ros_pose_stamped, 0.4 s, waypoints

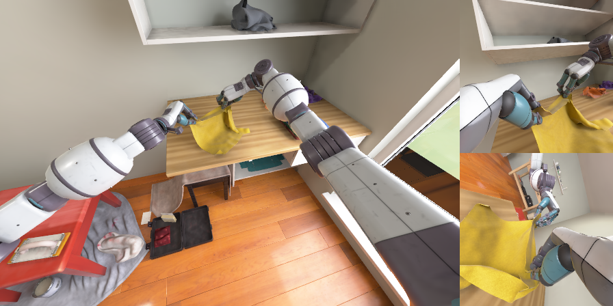R 968 33 945, 42 45 -78, -52 83 20, 0, tips 20 44 154, 29 59 154, 6 60 154. L 832 172 949, 56 -40 -72, -81 -11 -57, 0, tips 21 -48 154, 32 -63 155, 5 -58 153. Base. Head 0 46. Camera 229 0 1351, 69 0 -72, 0 -100 0
right_pose: {position: {x: 0.9680, y: 0.0332, z: 0.9446}, orientation: {x: -0.232, y: 0.916, z: 0.178, w: 0.276}}
right_gripper: {position: 0.0000}
right_thumb: {thumb_x: 0.0196, thumb_y: 0.0437, thumb_z: 0.1538}
right_index: {index_x: 0.0292, index_y: 0.0594, index_z: 0.1538}
right_middle: {middle_x: 0.0060, middle_y: 0.0596, middle_z: 0.1544}
left_pose: {position: {x: 0.8315, y: 0.1721, z: 0.9489}, orientation: {x: -0.648, y: 0.665, z: -0.365, w: 0.068}}
left_gripper: {position: 0.0000}
left_thumb: {thumb_x: 0.0210, thumb_y: -0.0478, thumb_z: 0.1543}
left_index: {index_x: 0.0321, index_y: -0.0630, index_z: 0.1551}
left_middle: {middle_x: 0.0053, middle_y: -0.0580, middle_z: 0.1533}
base: {forward: 0.0000, left: 0.0000, turn_left: 0.000}
head: {pan: 0.000, tilt: 0.804}

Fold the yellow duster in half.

right_pose: {position: {x: 0.9866, y: 0.0501, z: 0.9244}, orientation: {x: -0.204, y: 0.917, z: 0.188, w: 0.285}}
right_thumb: {thumb_x: 0.0253, thumb_y: 0.0764, thumb_z: 0.1410}
right_index: {index_x: 0.0278, index_y: 0.0405, index_z: 0.1452}
right_middle: {middle_x: 0.0066, middle_y: 0.0504, middle_z: 0.1488}
left_pose: {position: {x: 0.8495, y: 0.1888, z: 0.9288}, orientation: {x: -0.649, y: 0.664, z: -0.365, w: 0.069}}
left_thumb: {thumb_x: 0.0254, thumb_y: -0.0807, thumb_z: 0.1402}
left_index: {index_x: 0.0280, index_y: -0.0414, index_z: 0.1456}
left_middle: {middle_x: 0.0066, middle_y: -0.0505, middle_z: 0.1492}
base: {forward: -0.0001, left: -0.0002, turn_left: 0.000}
head: {pan: 0.001, tilt: 0.804}
